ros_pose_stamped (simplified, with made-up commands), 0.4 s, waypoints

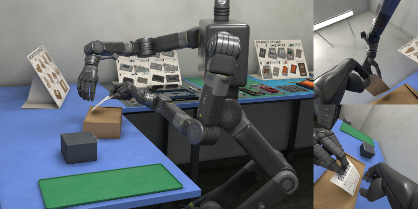R 542 -33 141, 0 1 -100, 9 100 1, 24, tips 15 27 124, 21 66 125, 4 66 125, -12 67 122, -28 69 109. L 452 -35 152, 94 3 -34, -34 -1 -94, 0, tips 15 -40 124, 23 -50 125, 7 -52 124, -10 -43 56, -22 -42 50. Base. Camera 290 1723 623, -2 -96 -28, -100 1 4
right_pose: {position: {x: 0.5419, y: -0.0334, z: 0.1409}, orientation: {x: 0.044, y: 0.999, z: 0.006, w: 0.000}}
right_gripper: {position: 0.0242}
right_thumb: {thumb_x: 0.0151, thumb_y: 0.0271, thumb_z: 0.1243}
right_index: {index_x: 0.0210, index_y: 0.0661, index_z: 0.1253}
right_middle: {middle_x: 0.0039, middle_y: 0.0664, middle_z: 0.1253}
right_ring: {ring_x: -0.0124, ring_y: 0.0673, ring_z: 0.1218}
right_little: {little_x: -0.0276, little_y: 0.0690, little_z: 0.1095}
left_pose: {position: {x: 0.4516, y: -0.0351, z: 0.1517}, orientation: {x: -0.588, y: 0.570, z: -0.400, w: 0.412}}
left_gripper: {position: 0.0000}
left_thumb: {thumb_x: 0.0153, thumb_y: -0.0399, thumb_z: 0.1236}
left_index: {index_x: 0.0233, index_y: -0.0499, index_z: 0.1254}
left_middle: {middle_x: 0.0066, middle_y: -0.0515, middle_z: 0.1244}
left_ring: {ring_x: -0.0101, ring_y: -0.0429, ring_z: 0.0559}
left_little: {little_x: -0.0219, little_y: -0.0418, little_z: 0.0505}
base: {forward: 0.0000, left: 0.0000, turn_left: 0.000}

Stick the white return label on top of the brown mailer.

right_pose: {position: {x: 0.5418, y: -0.0333, z: 0.1409}, orientation: {x: 0.044, y: 0.999, z: 0.006, w: 0.000}}
right_gripper: {position: 0.0240}
right_thumb: {thumb_x: 0.0146, thumb_y: 0.0276, thumb_z: 0.1249}
right_index: {index_x: 0.0209, index_y: 0.0661, index_z: 0.1257}
right_middle: {middle_x: 0.0039, middle_y: 0.0661, middle_z: 0.1256}
right_ring: {ring_x: -0.0125, ring_y: 0.0672, ring_z: 0.1218}
right_little: {little_x: -0.0277, little_y: 0.0689, little_z: 0.1095}
left_pose: {position: {x: 0.4477, y: -0.0351, z: 0.1071}, orientation: {x: -0.588, y: 0.569, z: -0.400, w: 0.412}}
left_thumb: {thumb_x: 0.0165, thumb_y: -0.0520, thumb_z: 0.1191}
left_index: {index_x: 0.0213, index_y: -0.0428, index_z: 0.1227}
left_middle: {middle_x: 0.0060, middle_y: -0.0462, middle_z: 0.1216}
left_ring: {ring_x: -0.0103, ring_y: -0.0423, ring_z: 0.0562}
left_little: {little_x: -0.0214, little_y: -0.0418, little_z: 0.0504}
base: {forward: 0.0001, left: 0.0000, turn_left: 0.000}
